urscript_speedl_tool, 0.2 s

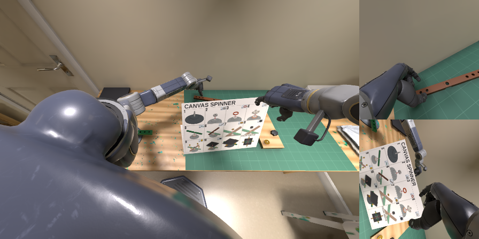R 315 343 255, 32 92 24, -61 0 79, 47, tips 15 5 124, 14 89 125, 6 44 74, -10 40 66, -21 39 59. L 152 595 605, 39 92 -2, -15 4 -99, 22, tips 15 -21 124, 15 -72 125, 7 -43 74, -10 -40 66, -21 -39 60. Base. Head 34 57. Camera 676, 0 84 54, 100 0 0

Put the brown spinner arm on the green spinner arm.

speedl(in_tool([0.000, 0.000, 0.000, 0.00, 0.00, 0.00]), a=5) # right
rq_move(131) # right
set_thumb([0.000, 0.000, 0.000]) # right
set_index([0.000, 0.000, 0.000]) # right
set_middle([0.000, 0.000, 0.000]) # right
set_ring([0.000, 0.000, 0.000]) # right
set_little([0.000, 0.000, 0.000]) # right
speedl(in_tool([0.000, 0.000, 0.000, 0.00, 0.00, 0.00]), a=5) # left
rq_move(197) # left
set_thumb([0.000, 0.000, 0.000]) # left
set_index([0.000, 0.000, 0.000]) # left
set_middle([0.000, 0.000, 0.000]) # left
set_ring([0.000, 0.000, 0.000]) # left
set_little([0.000, 0.000, 0.000]) # left
set_base([0.069, -0.028, -0.25])
set_head([0.00, 0.00])
